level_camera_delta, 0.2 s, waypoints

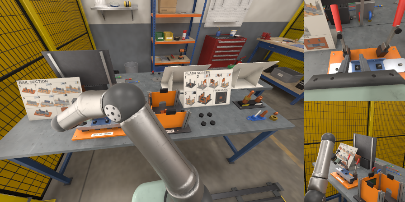R -385 504 439, -8 64 76, 99 0 11, 27. Base. Camera 659, 0 67 75, 100 0 0

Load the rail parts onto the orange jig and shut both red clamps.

R478459526500500500500 B500500500
